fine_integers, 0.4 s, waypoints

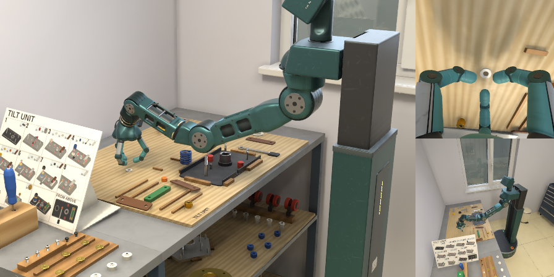R 700 24 820, 0 0 -100, -93 37 0, 31, tips 0 -24 137, 21 12 136, -21 12 136. Base. Camera -614 1667 1629, 49 -81 -33, -86 -52 0
70044,2388,82008,17681,-25928,-1,3111,0,-2405,13664,2057,1187,13620,-2058,1188,13636,0,0,0

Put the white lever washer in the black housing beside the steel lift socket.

69870,2479,79147,17675,-25931,59,3198,0,-2395,13667,2056,1245,13635,-2058,1246,13651,13,0,-1
